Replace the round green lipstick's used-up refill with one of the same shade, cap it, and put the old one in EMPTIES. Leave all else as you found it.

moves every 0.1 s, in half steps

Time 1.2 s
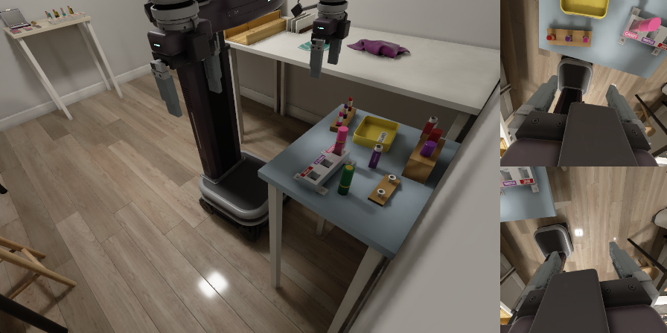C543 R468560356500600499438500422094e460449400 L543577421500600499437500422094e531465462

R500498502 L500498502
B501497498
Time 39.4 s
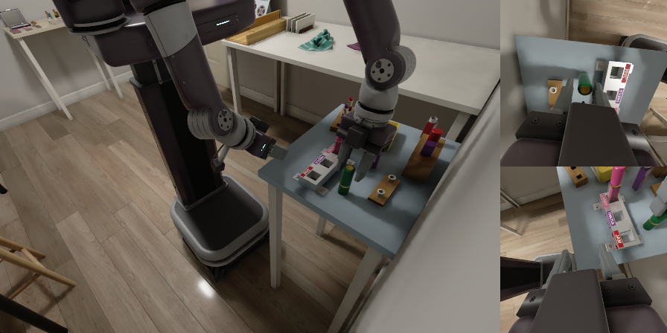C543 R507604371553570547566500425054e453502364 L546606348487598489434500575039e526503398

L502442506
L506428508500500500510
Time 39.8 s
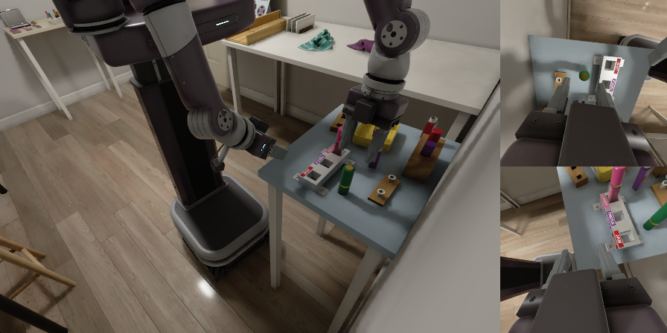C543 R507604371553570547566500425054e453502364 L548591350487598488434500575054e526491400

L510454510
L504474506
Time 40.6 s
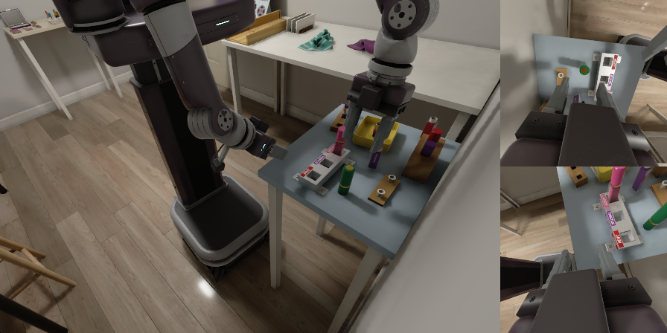C543 R507604371553570547566500425054e453502364 L549587350487598489434500575054e526486401

hold
hold
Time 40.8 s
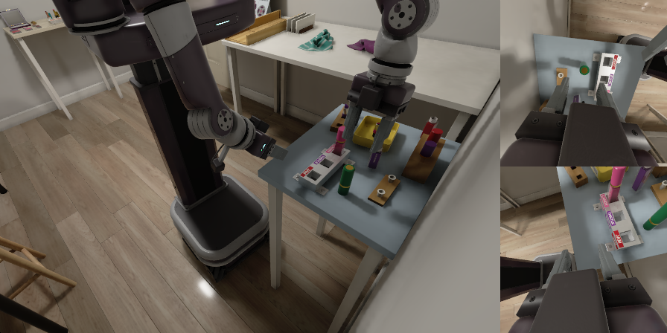C543 R507604371553570547566500425054e453502364 L549587350487598489434500575054e526486401

done
